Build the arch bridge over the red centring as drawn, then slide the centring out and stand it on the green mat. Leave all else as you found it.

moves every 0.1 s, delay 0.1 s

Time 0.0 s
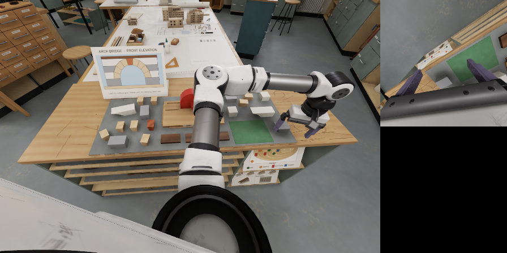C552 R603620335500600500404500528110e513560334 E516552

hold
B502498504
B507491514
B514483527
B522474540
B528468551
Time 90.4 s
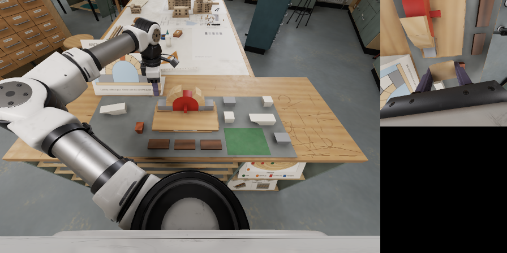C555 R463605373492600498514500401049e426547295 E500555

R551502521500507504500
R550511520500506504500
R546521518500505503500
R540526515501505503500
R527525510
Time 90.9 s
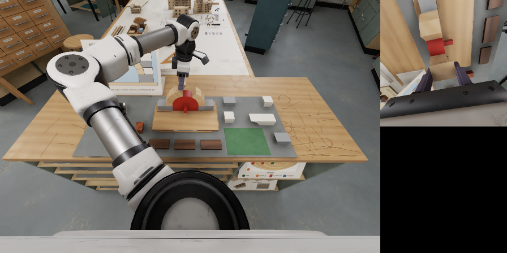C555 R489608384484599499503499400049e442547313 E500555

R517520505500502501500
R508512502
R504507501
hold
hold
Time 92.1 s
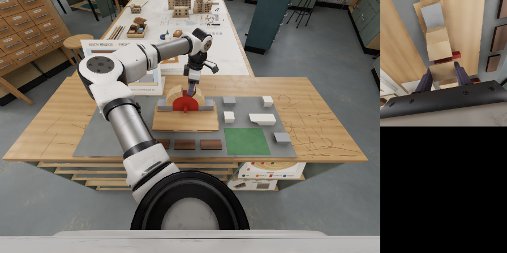C555 R498618387482598500499500400049e448551320 E500555

R501505500
R501505500
R500504500
R500503500
R500501500501500500515
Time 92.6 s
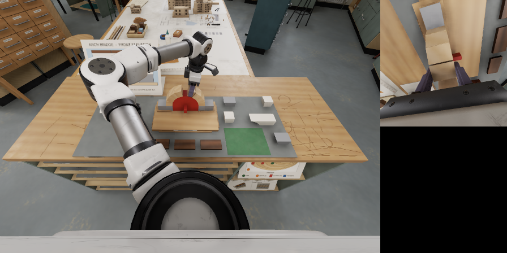C555 R498620386482598500499500400049e448553320 E500555

hold
R500500500
hold
hold
hold
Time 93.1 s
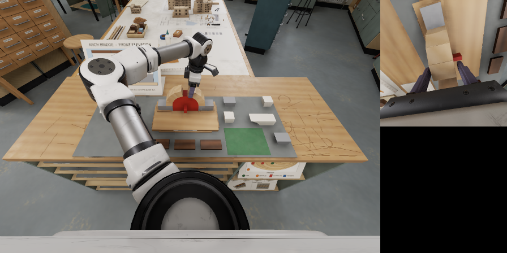C555 R498621386482598501499501400064e448553320 E500555

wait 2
R501493500
R504485499500500500504
R512472497
R521465495500500499500
R533469490500500498500
R543482486499500497500
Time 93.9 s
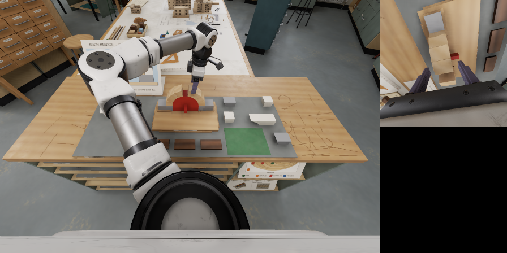C555 R503611385483599501499501400068e451548320 E500555

R549499483499500496500
R549513482500500495500
R546524483500500495500e514517513
R543531484500500495500
R540537486499500495500
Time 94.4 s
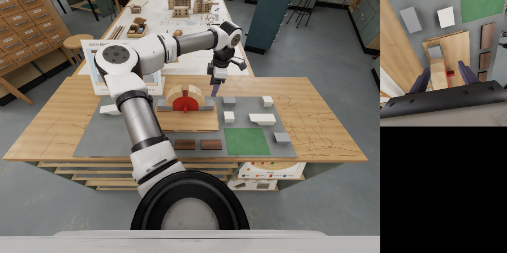C555 R526611377490599501499501400068e459549325 E500555

R538539487500500495500
R535541487500501495500
R532540488500501496500
R524536491500500497500
R516529494500500497500
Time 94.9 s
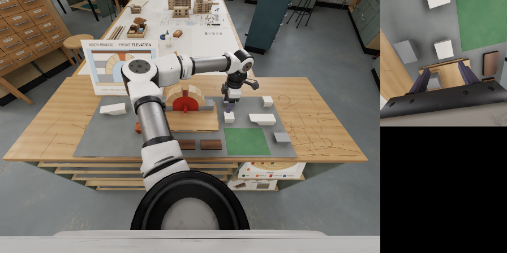C555 R545631370497600500499500400068e466561331 E500555

R508519497
R503510499
R501504500
hold
hold
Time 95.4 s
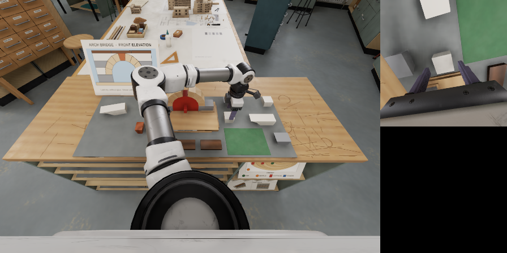C555 R549640369500600500499500400068e469566332 E500555

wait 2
R500507500
R500515500500499500500
R500522500
R500523501
R500518500
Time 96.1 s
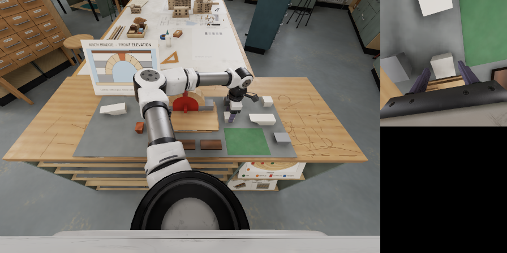C555 R549647369500600500500500400068e469569332 E500555

R500510500
hold
hold
R501500500500500501472
hold
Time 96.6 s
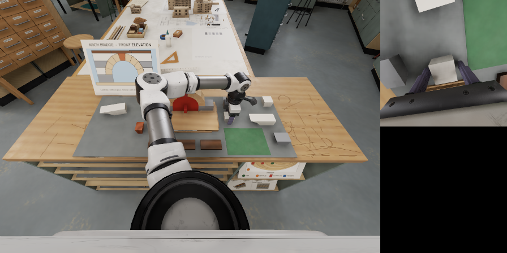C555 R549651369500600500499500400068e470571333 E500555

R500500500
hold
hold
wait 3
R500493500
R498483502
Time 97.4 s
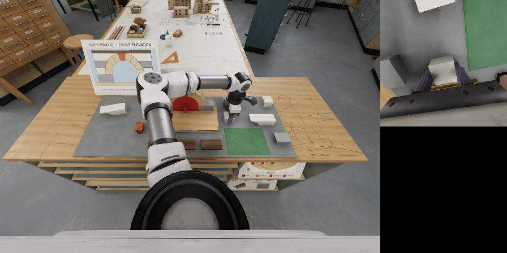C555 R550651369499600500499500400049e470571333 E500555

R491470507
R483462513
R472462521
R464469528
R459479530
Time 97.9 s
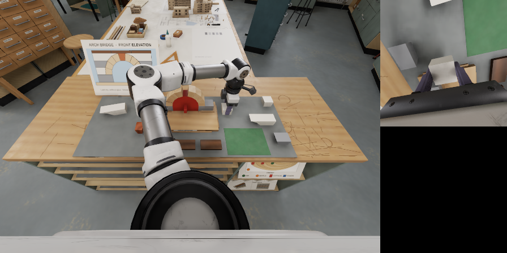C555 R543636374499600500499500400049e466564331 E500555

R461488528
R469498521
R479506513
R490508505
R495506502
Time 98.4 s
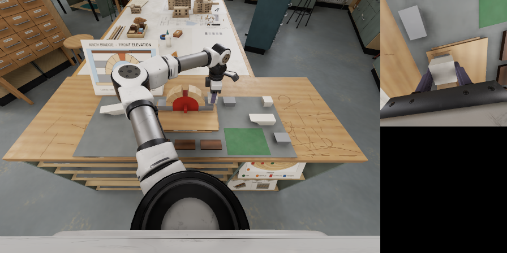C555 R526631386499600500499500400049e459562328 E500555

hold
hold
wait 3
R499501500
R498503500
R497505500500500499500
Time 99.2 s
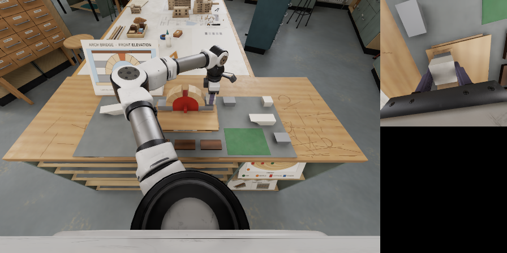C555 R525633386499600500499500400049e458563327 E500555

R497505500
R497505500
R498505500
R498505500
R499503500
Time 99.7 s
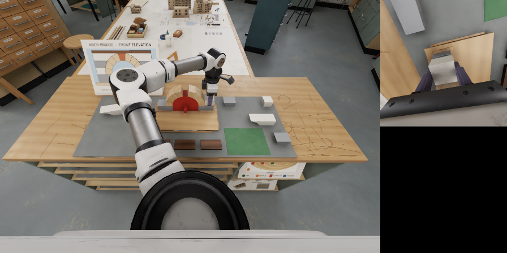C555 R523636386500600500499500400049e457564327 E500555

R499502500500500500515
hold
hold
hold
hold
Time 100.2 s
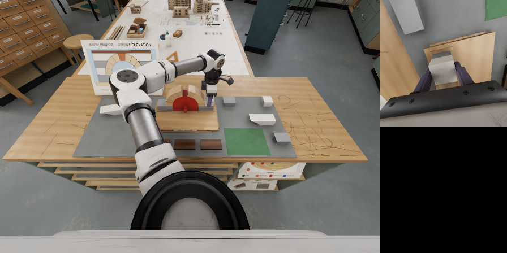C555 R523637386500600500500500400061e457565327 E500555

hold
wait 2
R501495500
R501488500
R500476500
R500469500
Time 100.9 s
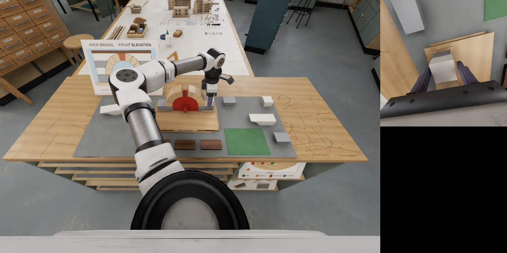C555 R523635386500600500499500400064e457564327 E500555

R500469500
R500475500
R499484500
R500491500
hold
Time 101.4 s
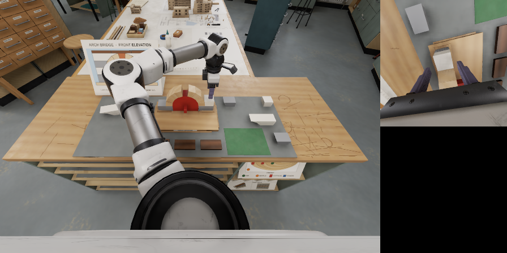C555 R523621386500600500499500400064e456557326 E500555

R500499500
hold
hold
B500498500
B500491500
B499480500
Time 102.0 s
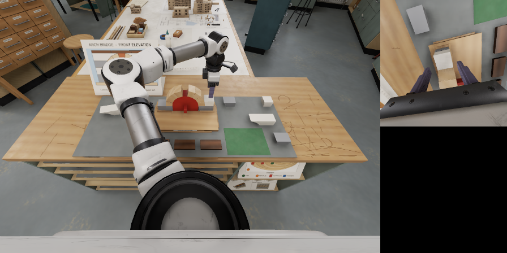C555 R523620386500600500500500400064e456557326 E500555

B499471499
B499467499
B500468499
B500474500
B500483500
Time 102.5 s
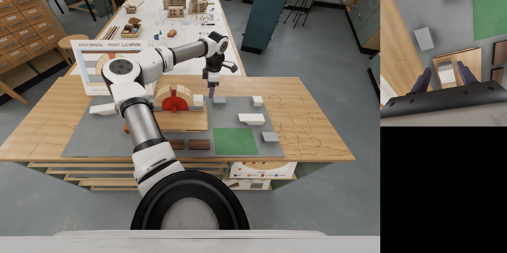C555 R523621386500600500499500400064e455557326 E500555

hold
hold
hold
hold
hold
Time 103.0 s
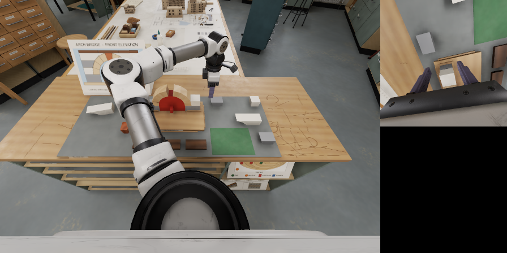C555 R523620386500600500500500400064e457557326 E500555

hold
hold
R507502501500500500504
R517504503500500499500
R533507507500500498500
R545509509500500497500
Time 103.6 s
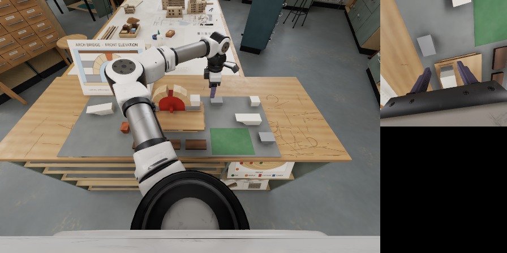C555 R526621387500600500499500400068e459557327 E500555

R554512510500500496500
R556513511500500496500
R557513511500500495500
R557513511501500495500
R557514511501500495500
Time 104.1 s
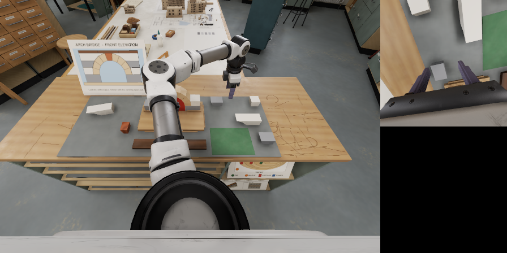C555 R552627392507600499499499400068e479563335 E500555

R557515511501500495500
R557516511500499495500
R554517510500499496500
R546516508501500497500
R535515507501500497500
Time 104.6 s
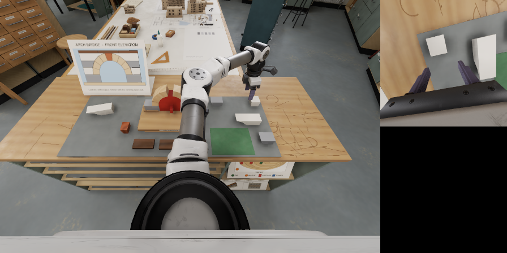C555 R581635397515599499500499400068e506571337 E500555

R521511505501500498500
R510508502
R503503501
hold
hold
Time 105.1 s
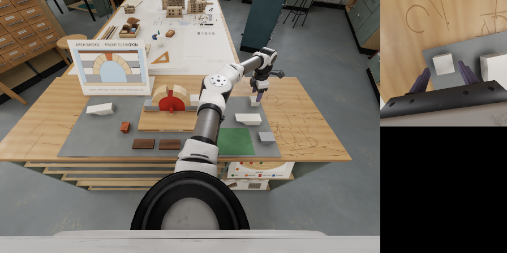C555 R591640399517599500500500400068e518575335 E500555

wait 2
R501507500
R501515500
R502523500
R502525500501500500500
R502519500
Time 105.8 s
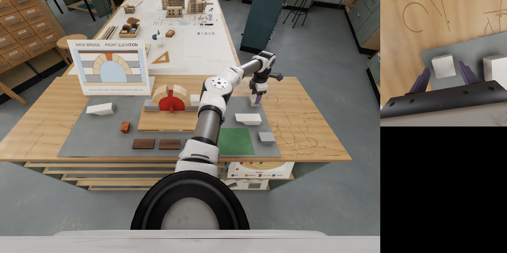C555 R592645399517599500500500400068e519578335 E500555

R501510499
R500503500
hold
hold
R501500500500500500472
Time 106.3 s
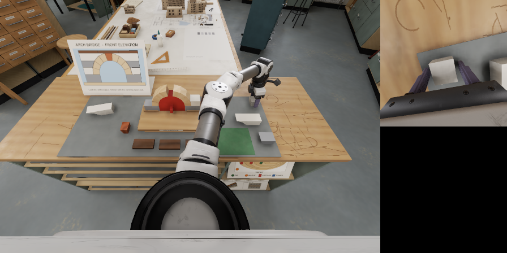C555 R592651399517599501500501400068e520581334 E500555

hold
hold
hold
hold
hold
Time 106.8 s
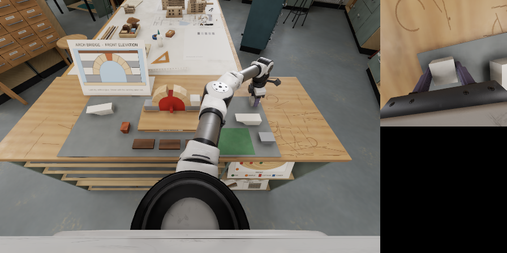C555 R592651399517599501500501400050e520581334 E500555

hold
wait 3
R497493500
R492485500
R480475499500496500500
R467471498499490500500
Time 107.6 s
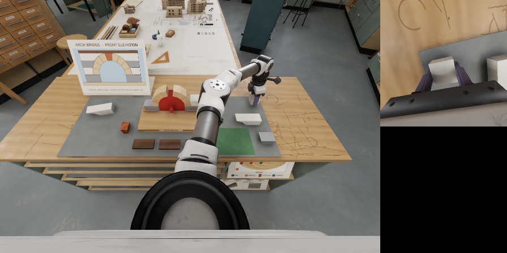C555 R590647399517599501500501400049e518579335 E500555

R456469497499484500500
R451471496499479499500
R448474496499475500500
R447476497499473500500
R446478497499471500500
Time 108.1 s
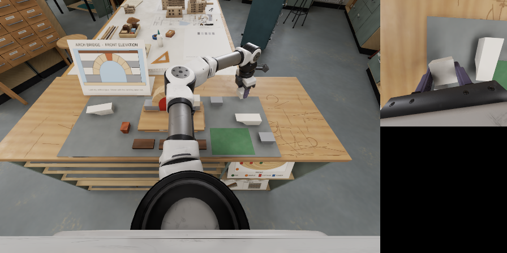C555 R567632398516598506534501406049e491569337 E500555

R445478497499470500500
R445479496499468500500
R445480496500467500500
R446482496500467500500
R446482497499467500500
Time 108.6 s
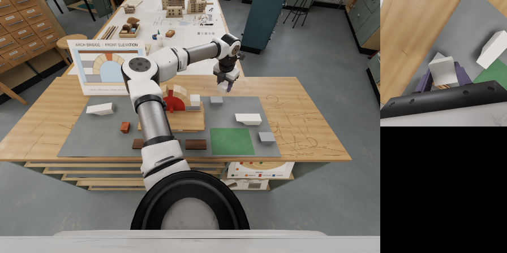C555 R539622396511598514578500438049e466558330 E500555

R447483497499466500500
R448483496499466501500
R449484496499466501500
R449484496500467500500
R448486496500467500500
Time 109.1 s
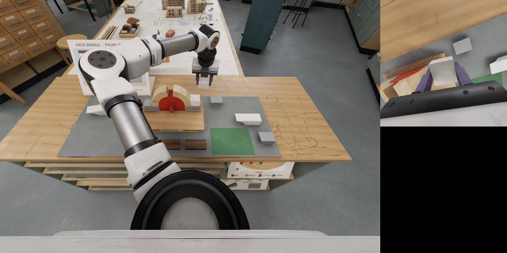C555 R512613394501599517600500493049e451548320 E500555

R448487496500466500500
R447488496499466500500
R447489495499467501500e482496482
R445491495500467501500e480505484
R444494495500466500500
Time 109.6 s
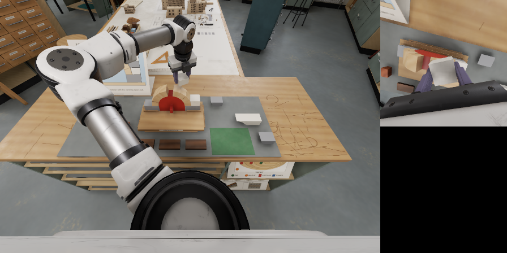C555 R485607391491599515586500550049e440542310 E500555

R443497495500467500500
R443501494500468500500
R445508494500469500500
R446516495500470500500
R452528495500472501500
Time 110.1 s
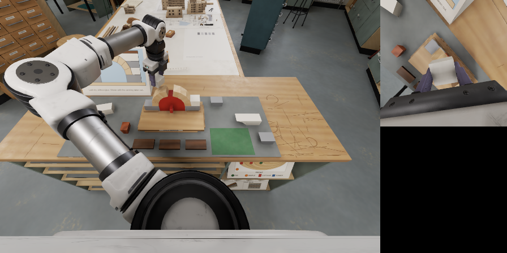C555 R456608389485599508545500590049e432543301 E500555

R460537496500474501500
R473543497500477500500
R484545498500481500500
R493537499500487500500
R497525500500493501500
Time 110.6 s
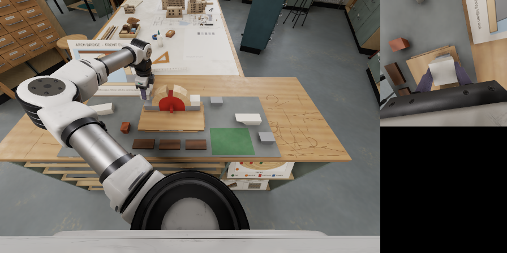C555 R441628387483599500505500600049e428552301 E500555

R499514500500497500500
R500507500
R500503500
hold
hold
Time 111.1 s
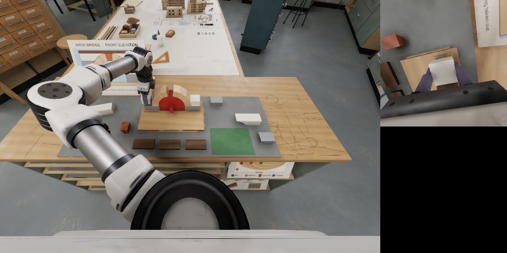C555 R440633387483599500501500600049e428556302 E500555

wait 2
R501501499
R502502499
R503504499
R503505500
R503505500
R502505500500499501500
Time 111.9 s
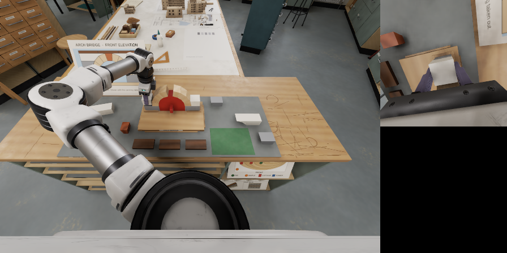C555 R442635387483599500501500600049e428556302 E500555

R502504500
R501503500500500500500
R501502500500500499515
hold
R501500500500500500500
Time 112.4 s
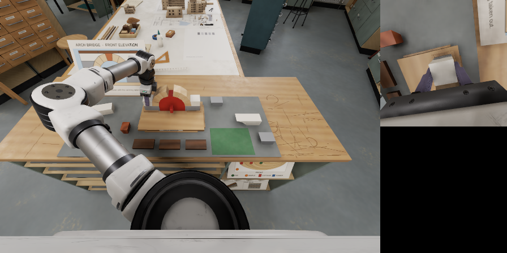C555 R442637386482598500500501600049e429557303 E500555

hold
R500500500
hold
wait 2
R501492500
R503482500500500500504
